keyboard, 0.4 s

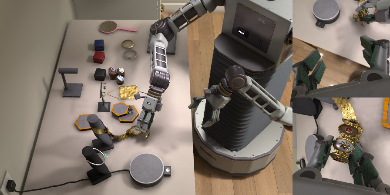R -48 1373 987, -34 71 -62, 27 70 66, 47. L 198 1255 957, -56 80 -19, -54 -18 82, 92. Camera 1432, -2 76 65, 100 2 0

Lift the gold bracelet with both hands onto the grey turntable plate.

R> d38 f6 s1 k9 q8 x8 L> a40 f16 s11 i5 q12 l6 x6
